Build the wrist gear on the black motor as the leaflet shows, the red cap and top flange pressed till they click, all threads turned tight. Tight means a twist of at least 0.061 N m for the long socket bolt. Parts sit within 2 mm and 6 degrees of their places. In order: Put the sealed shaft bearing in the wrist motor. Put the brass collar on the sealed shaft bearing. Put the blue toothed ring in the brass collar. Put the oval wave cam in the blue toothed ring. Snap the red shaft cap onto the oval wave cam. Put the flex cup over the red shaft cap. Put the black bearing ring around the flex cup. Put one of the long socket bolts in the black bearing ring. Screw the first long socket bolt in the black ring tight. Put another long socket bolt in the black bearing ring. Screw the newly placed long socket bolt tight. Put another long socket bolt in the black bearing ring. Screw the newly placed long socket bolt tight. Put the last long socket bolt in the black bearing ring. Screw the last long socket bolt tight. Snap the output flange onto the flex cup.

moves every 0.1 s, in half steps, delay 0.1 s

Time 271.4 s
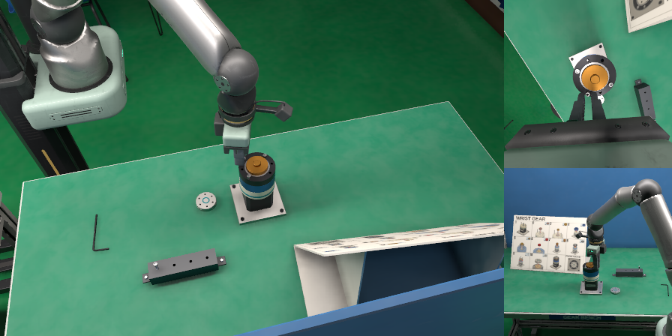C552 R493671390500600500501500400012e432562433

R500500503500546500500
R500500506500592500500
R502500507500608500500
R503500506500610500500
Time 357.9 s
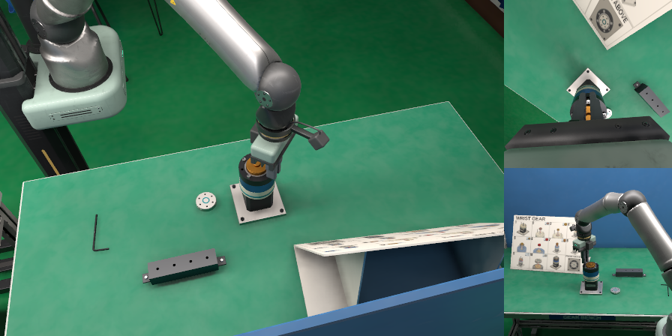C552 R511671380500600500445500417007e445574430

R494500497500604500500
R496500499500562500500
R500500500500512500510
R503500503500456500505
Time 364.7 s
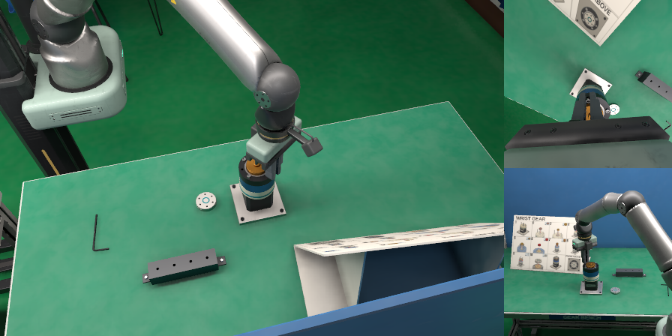C552 R510671380500600500428500431007e446574431

R496500499500562500500
R500500500501514501510
R501500501501458501505
R503500503500414500500
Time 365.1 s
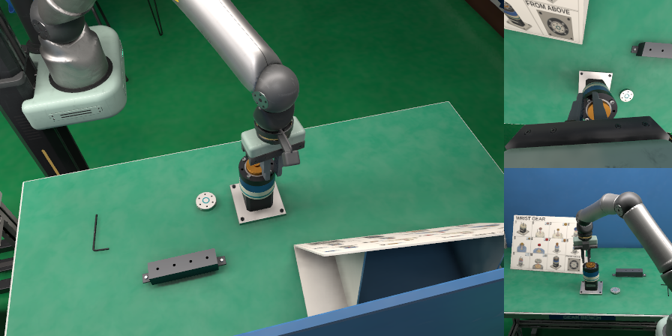C552 R510671380500600500410500457017e448574434

R503500506500396500500
R503500506500394500500
R503500506500396500500
R500500506500402500500e479498475
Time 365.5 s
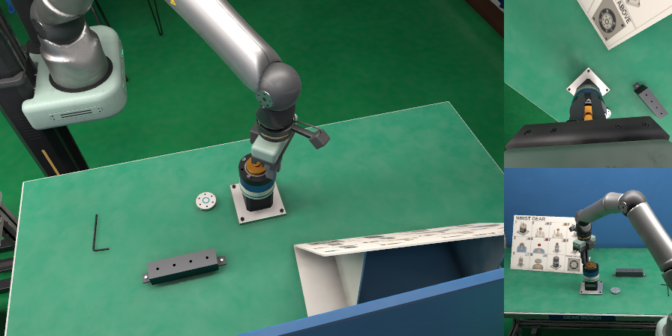C552 R511671381500600500466500406012e445574430

R500500503500440500500
R500498500500488500488
R501500499500540500500
R500500497500582500500
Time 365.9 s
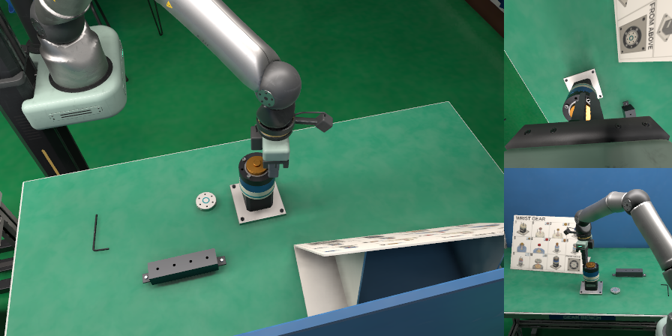C552 R510671381500600500496500400007e442574426

R498500496500598500500
R498500496500600500500
R497500497500598500500
R497500497500590500500
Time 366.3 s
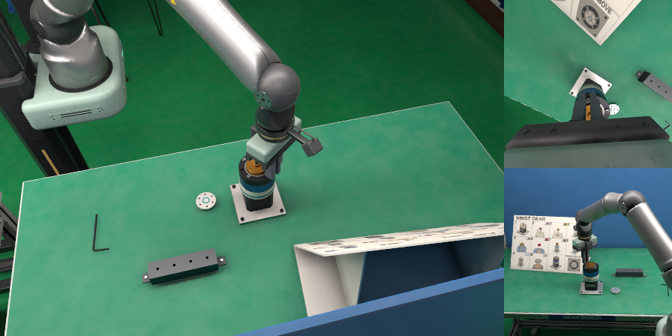C552 R510671380500600500423500436007e446574431

R499500499500556500500
R500500500500512500510
R501498501500460500505
R503498503500420500500
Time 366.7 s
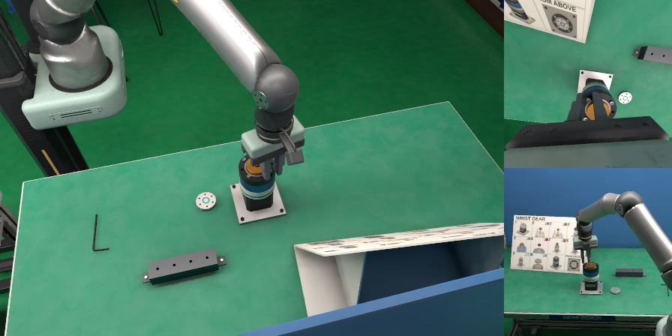C552 R510671380500600501413500451017e447574433

R503498503500404500500
R503500503500400500500
R502500504500400500500
R502500504500408500500
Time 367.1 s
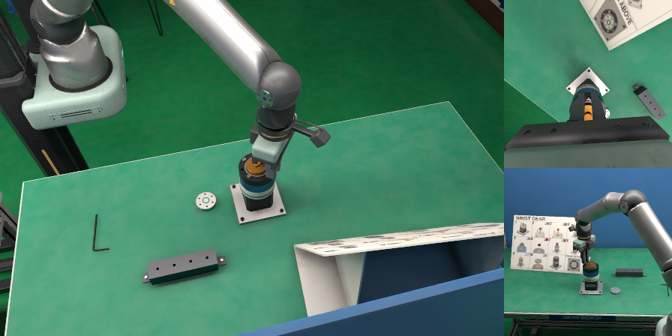C552 R510671381500600500469500405012e445574429

R500500503500444500500
R499500501500488500488
R500500500500540500500
R500500497500582500500
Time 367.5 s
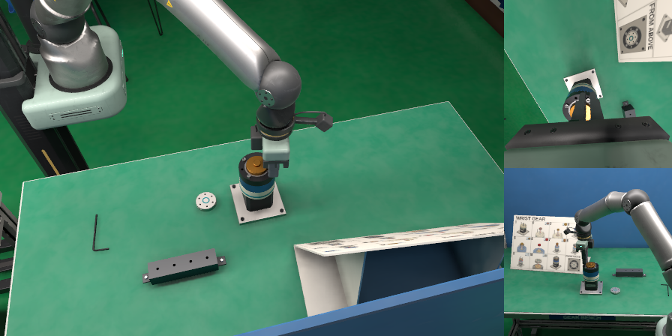C552 R510671381500600500497500400007e443574427

R498500496500598500500
R498500496500600500500
R497500497500600500500
R497500497499592501500
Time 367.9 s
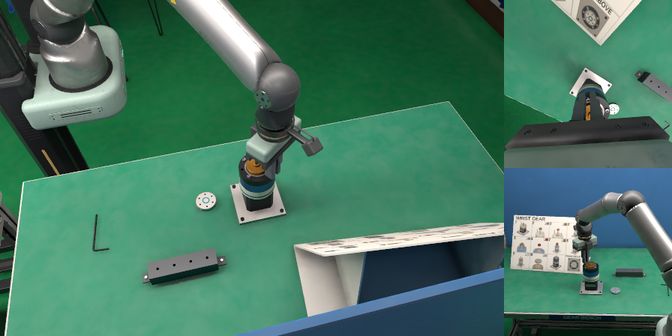C552 R510671380500600501430500429007e446574431

R499500499499556501500
R500500500500510500510
R501500501500460500505
R503500503500420500500
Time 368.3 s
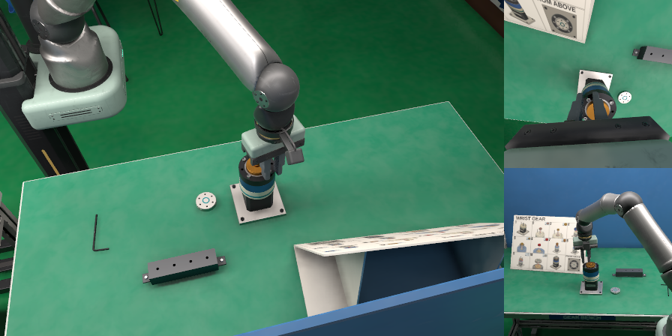C552 R510671380500600500417500445012e447574433

R503500503500402500500
R503500503500400500500e479498475
R503500506500402500500
R502498504500408500500
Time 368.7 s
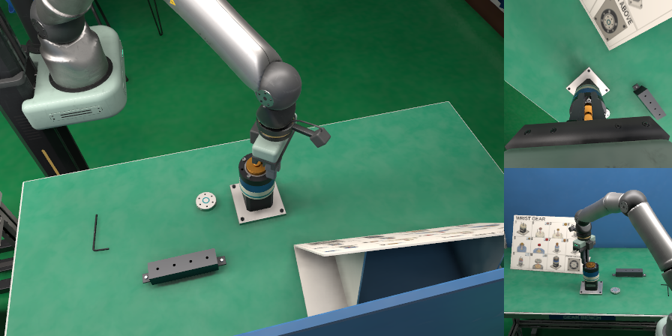C552 R511671381500600500468500405012e445574429

R500500503501442499500
hold
R500500500
hold
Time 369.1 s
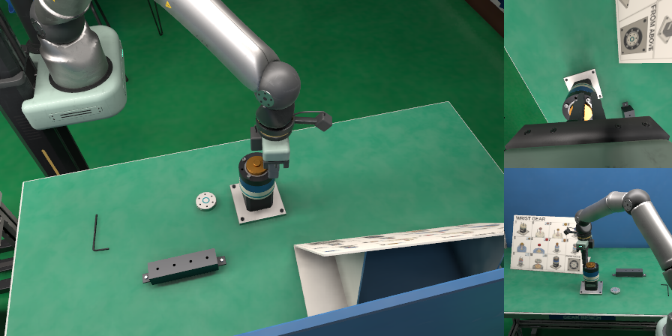C552 R510671381500600500503500400012e442574426

hold
hold
R500500500500500500488
hold
hold
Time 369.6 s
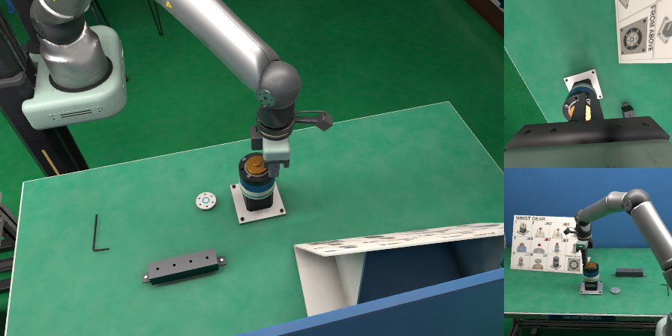C552 R511671381500600500503500400007e442574426

hold
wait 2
R499500499500542500500
R498500496500578500500
R499500499499556501500
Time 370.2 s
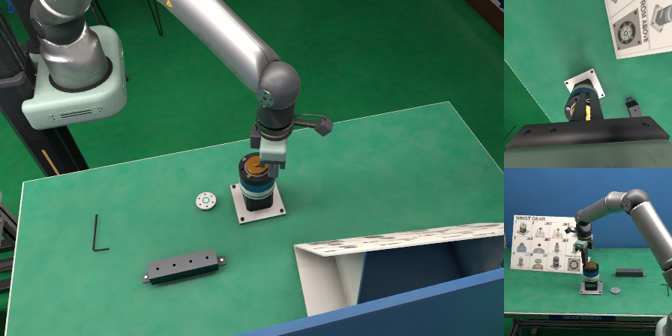C552 R511671381500600500473500404007e443573428

hold
hold
hold
R499500499500542500500
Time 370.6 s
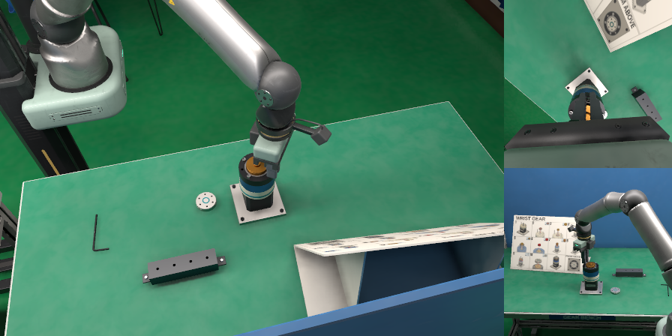C552 R511671381500600500465500406007e444573429

R497500497500578500500
R499500499500556500500
hold
hold
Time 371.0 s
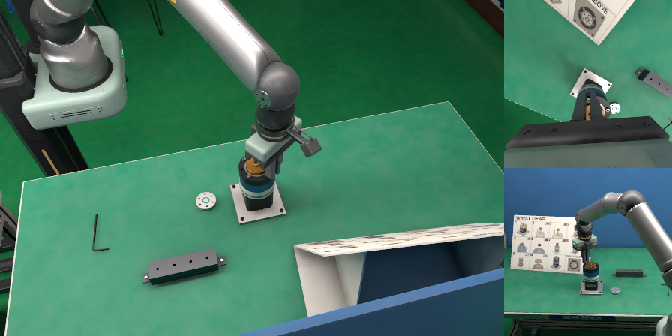C552 R510671380500600500433500426007e446574431

R500500500500500500500
R500500500500508500500
R499500499500542500500
R496500499500572500500
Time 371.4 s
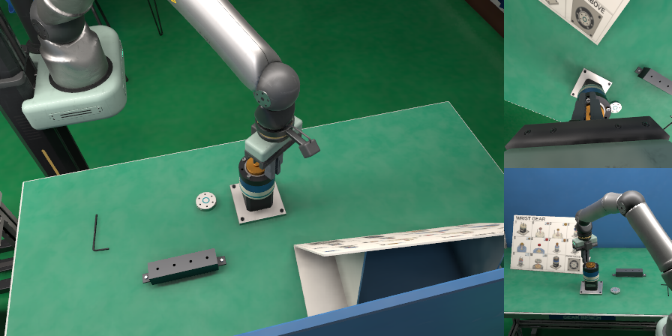C552 R510671380500600500427500431007e446574431

R497500500500554500500
hold
R500500500
R500500500500500500500
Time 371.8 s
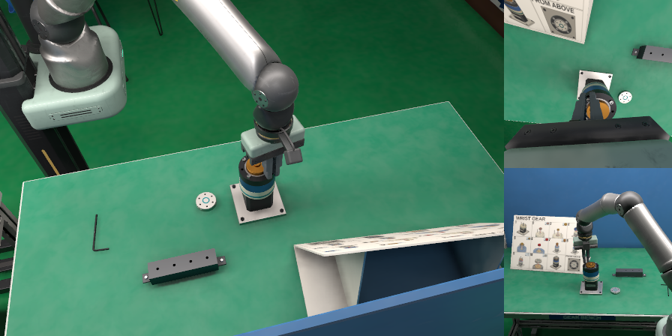C552 R510671380500600500410500457006e447574433

R500500500500500500510
R500500500500500500506
hold
hold
hold
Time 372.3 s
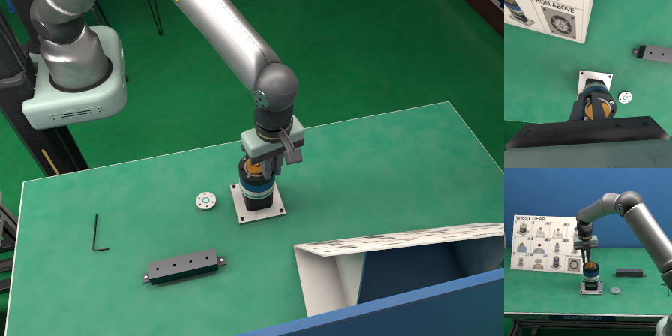C552 R510671380500600500410500457012e447574433

hold
R501500501500458500500
R503500503500416500500
R503500503500402500500
R504500504500400500500
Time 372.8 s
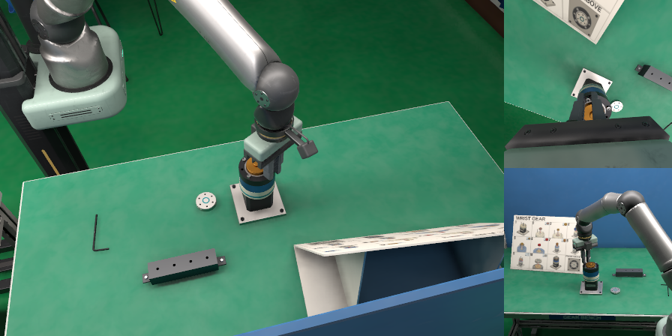C552 R510671380500600500435500424012e446574432

R503500506500400500500
R502500504500408500500
R500500503500444500500
R500500500500488500488
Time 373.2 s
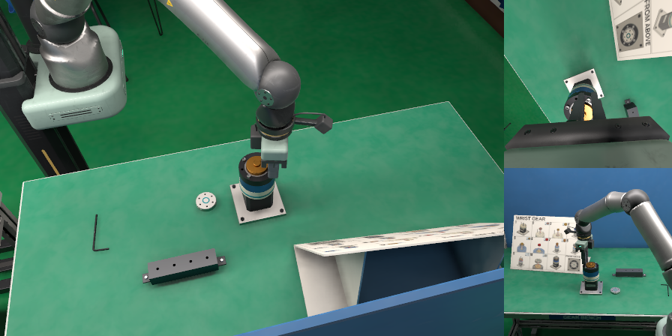C552 R511671381500600500500500400012e443573427

R500500497500540500500
R500500497500582500500
R498500496500598500500
R498500496500600500500
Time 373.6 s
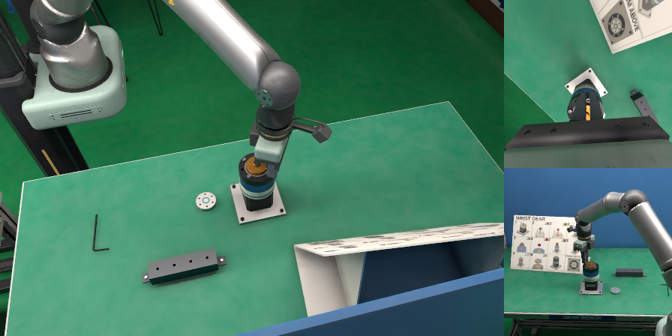C552 R510671381500600500462500407006e444573429

R496500496500600500500
R496500496500592500500e509500514
R499500499500558500500
R500500500500514500510
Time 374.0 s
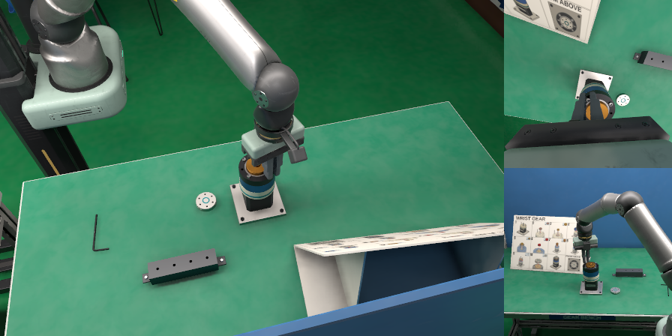C552 R510671380500600500411500453007e447574433

R501500501500462500505
R503500503500422500500
R503500503500408500500
R503500506500406500500
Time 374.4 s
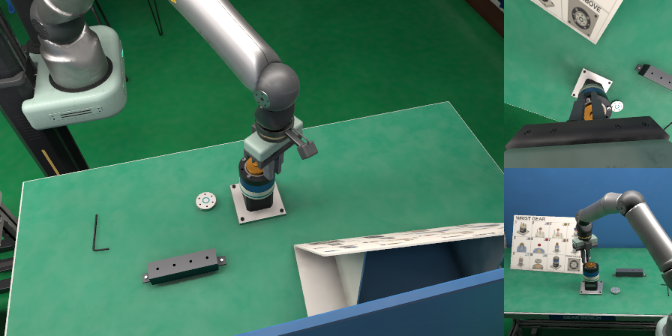C552 R510671380500600500434500425012e446574431

R502500504500406500500
R502500504500412500500
R500500503500446500500
hold
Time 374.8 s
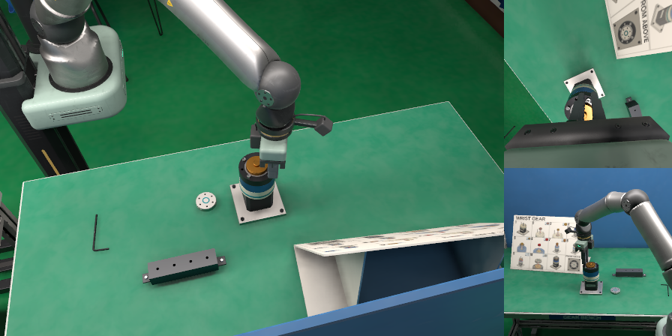C552 R511671381500600500494500400012e443573427

R500500500500498500500
hold
R500500500500500500488
hold
hold
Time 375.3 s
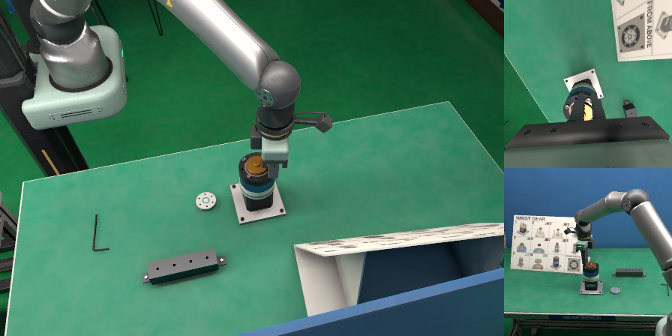C552 R510671381500600500498500400012e443573427

hold
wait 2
R501500499500542500500
R500500497500576500500
R500500497500554500500
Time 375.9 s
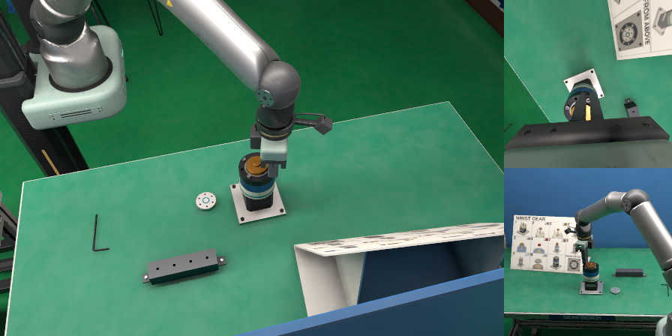C552 R510671381500600500485500401007e443573428

hold
hold
hold
R499500499500540500500
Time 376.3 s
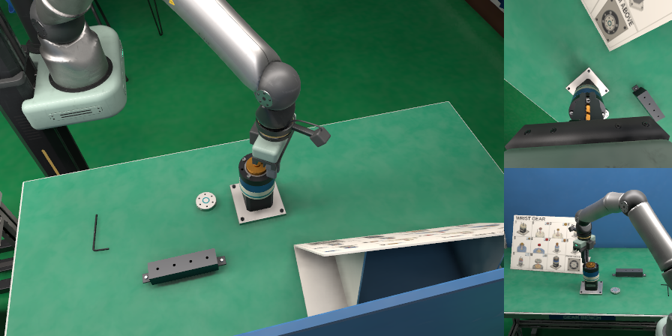C552 R510671381500600500462500408006e444574429

R497500497500574500500
R499500499500554500500
hold
hold
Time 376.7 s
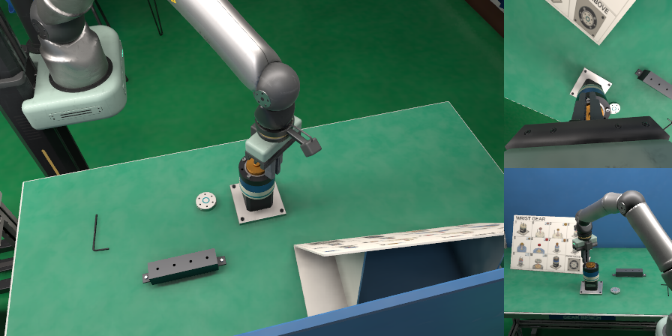C552 R510671380500600500432500426007e446574431

hold
R499500499500542500500
R497500497500576500500
R499500499500554500500
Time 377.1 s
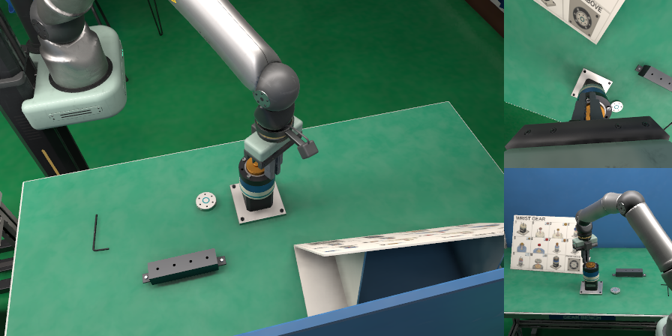C552 R510671380500600500417500444007e447574433

hold
R500500500500502500500
hold
R500500500500500500510
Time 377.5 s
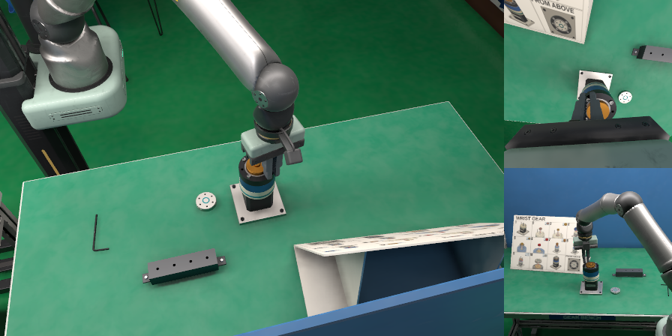C552 R510671380500600500410500457007e448574434

R500500500500500500505
hold
hold
hold
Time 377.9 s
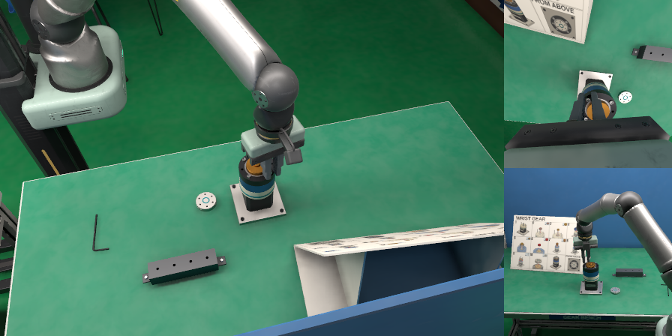C552 R510671380500600500410500457012e448574434

hold
R499478501
R494458500499496499500
R484460502498488496500
R472476504498480493540
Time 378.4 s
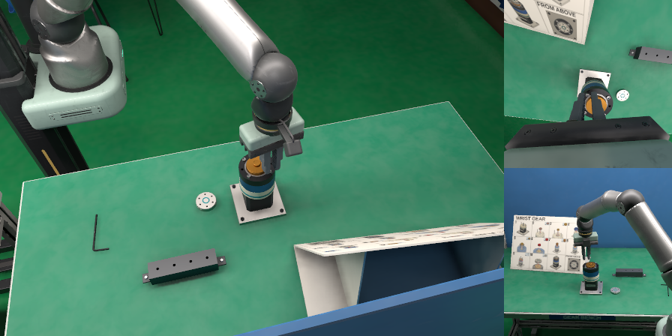C552 R509665380501600499411501455012e446572435

R460490504498470490540
R451500506495464487536
R446508507494460486500
R445510509493460487500
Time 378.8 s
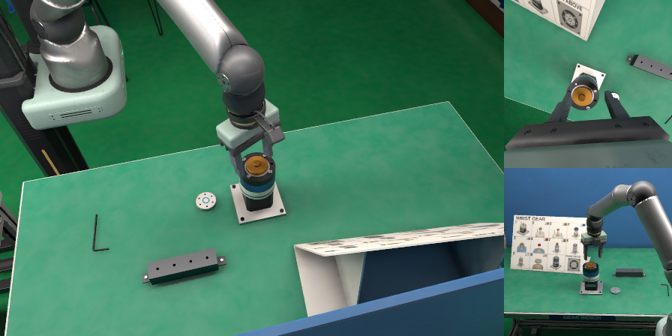C552 R499663381510599498425506434063e436563436

R445512506493460487500
R446518507491460486500
R445526506490460488500
R445534506490460488500
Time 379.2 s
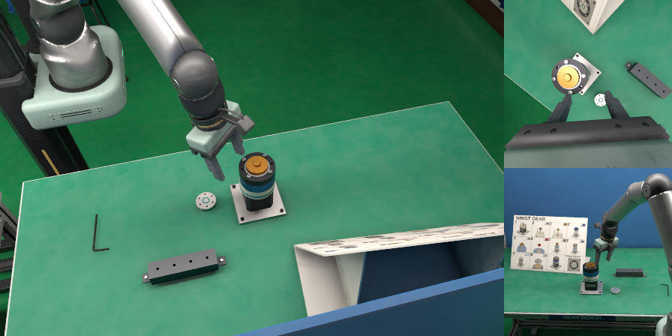C552 R487667383521598496450507414063e424556435

R448552506488462486500
R451568506487464488500
R462580505488472492500
R475586504493482496500
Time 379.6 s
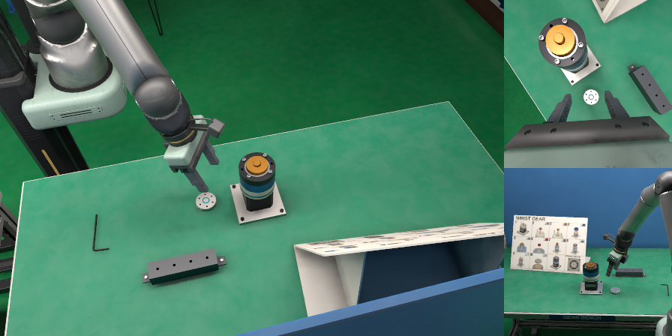C552 R476680384531595494476502403063e414555429

R486572503497490497500
R493550502
R497524500
R500508500
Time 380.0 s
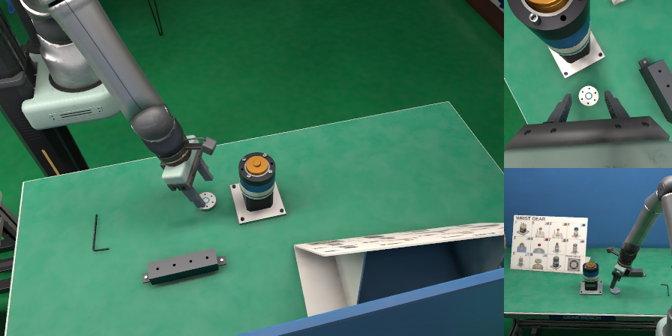C552 R473694384534594494483500402063e413562417

hold
hold
hold
R500512500
R500524500
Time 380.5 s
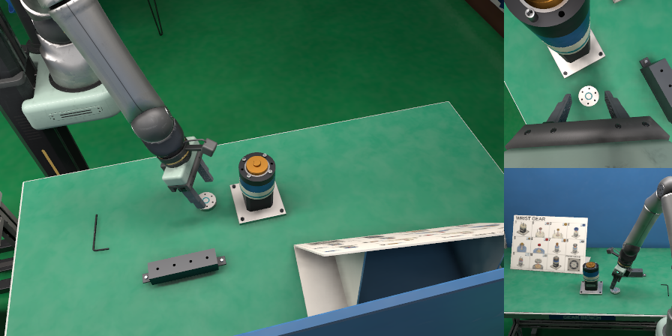C552 R473694384534594494482500402063e413563416

R501530499
R500528500
R500526500499500499500
R499524501
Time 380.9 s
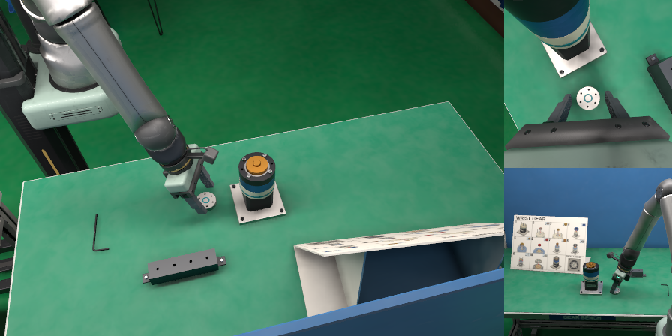C552 R473701384534594494482500402063e415567412

hold
R500504500
hold
hold
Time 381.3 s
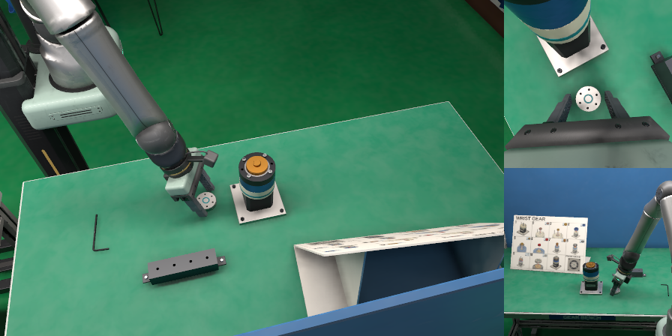C552 R473703384534594494482500402063e415569410

R500500500500500500460
R500500500500500500460
R500500500500500500460
R500500500500500500490
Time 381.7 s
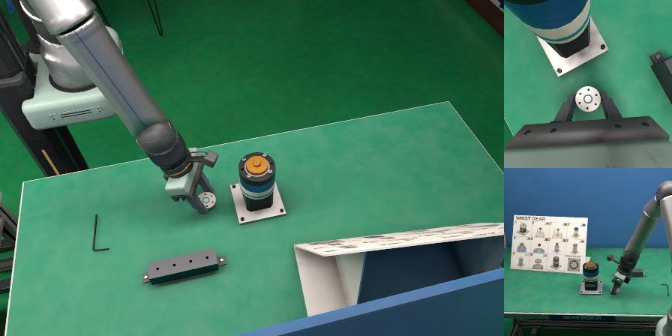C552 R473703384534594494482500402047e415569410

R500500500500500500490
R500500500500500500490
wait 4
R500468500
R501434499
R504410501
R511398500
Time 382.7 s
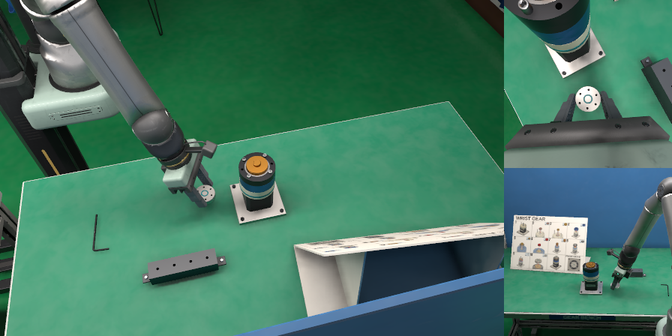C552 R473694384534594493482500402047e413564415

R518394501500498500500
R530398501
R551410501501498501500
R572428502501498501500
